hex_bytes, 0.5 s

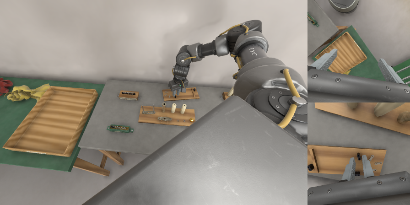R 149 652 528, 0 100 0, -93 0 -38, 19. L -573 256 83, 0 100 0, -82 0 -57, 110. Head -35 55. Camera 700, 0 82 57, 100 0 0

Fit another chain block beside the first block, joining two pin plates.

7F880D8B6800800800D30800800800800800800000800800
